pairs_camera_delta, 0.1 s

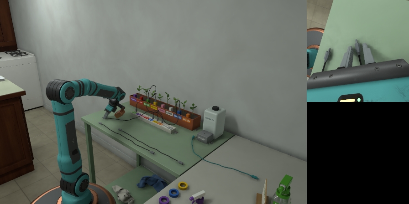R -367 111 1850, -50 76 42, 21 -36 91, 27. Base. Camera 816, 1 -93 -37

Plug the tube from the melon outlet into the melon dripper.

position x=+0 y=+4 z=+1 rotation rx=+0.0 ry=+0.1 rz=-0.1
